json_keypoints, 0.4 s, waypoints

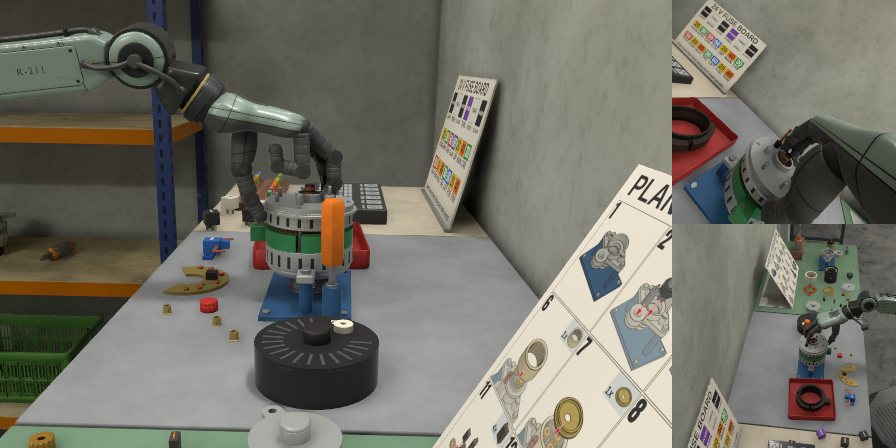R 578 -177 143, 27 -10 -96, 92 -25 29, 76, tips 20 8 149, 30 106 150, 8 101 149, -14 52 67. Base. Camera 238 -950 323, 45 86 -25, 89 -46 2
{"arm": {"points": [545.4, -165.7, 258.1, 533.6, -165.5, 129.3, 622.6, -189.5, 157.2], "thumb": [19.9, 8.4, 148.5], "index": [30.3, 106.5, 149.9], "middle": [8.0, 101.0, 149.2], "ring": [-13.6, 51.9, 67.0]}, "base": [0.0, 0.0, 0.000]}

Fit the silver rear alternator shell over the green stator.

{"arm": {"points": [544.9, -164.3, 246.3, 540.1, -166.0, 119.7, 615.2, -186.2, 143.3], "thumb": [22.3, 40.3, 144.8], "index": [29.2, 88.8, 149.2], "middle": [8.2, 86.5, 147.3], "ring": [-13.5, 51.9, 67.0]}, "base": [0.1, 0.0, 0.000]}
